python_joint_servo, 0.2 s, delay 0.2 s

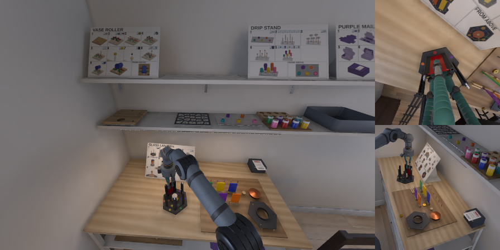R joints -11 -25 72 47 -20 72 -54, 623 329 112, 0 0 -100, 94 -33 0, 20. Torso joints 855. Base. Camera 31 173 918, 88 5 -47, 5 -100 0
arm.servo_j([-0.189, -0.444, 1.257, 0.812, -0.347, 1.257, -0.948])
arm.gripper.move(0.020)
torso.move(0.855)
base.move(0.000, 0.000, 0.000)

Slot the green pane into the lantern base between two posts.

arm.servo_j([-0.197, -0.432, 1.165, 0.832, -0.378, 1.346, -0.982])
